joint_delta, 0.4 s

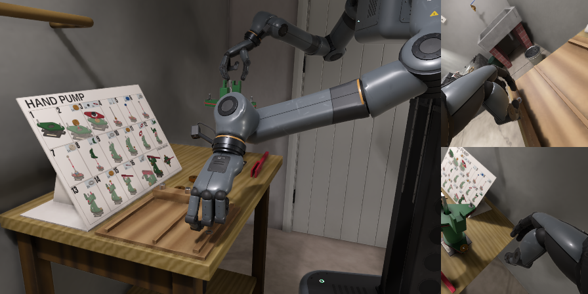R joints 8 55 -24 131 36 -70 47, 508 -192 265, -2 16 -99, 99 13 0, 38, tips 17 19 123, 26 74 125, 6 74 125, -13 40 66. L joints 5 41 -28 82 4 -77 105, 489 468 25, -1 -1 -100, -22 -98 1, 10, tips 18 -27 108, 26 -65 109, 6 -44 75, -13 -40 67. Torso joints 751. Base. Camera 397 1016 326, 13 -96 -26, -99 -14 1

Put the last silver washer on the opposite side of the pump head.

R500500500499500500500500t500500500i500500500r500500500 L504490492479493514506499t500500500i500500500m500500500r500500500 B500500500
